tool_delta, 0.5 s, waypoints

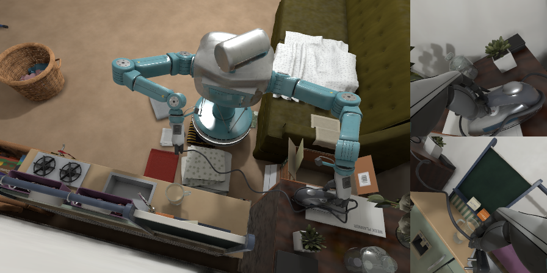R -61 984 435, -1 97 -23, -1 -23 -97, 1, tips 17 36 126, 22 52 126, 5 52 123. L 537 923 228, -1 100 -1, -28 0 96, 29, tips 18 -27 127, 23 -67 125, 3 -74 124. Camera 1798, 5 89 46, 100 -5 0

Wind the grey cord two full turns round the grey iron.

R565515503495505484499t502534485i497478490m500496497 L500500497508520420485t504477494i499510497m500509498
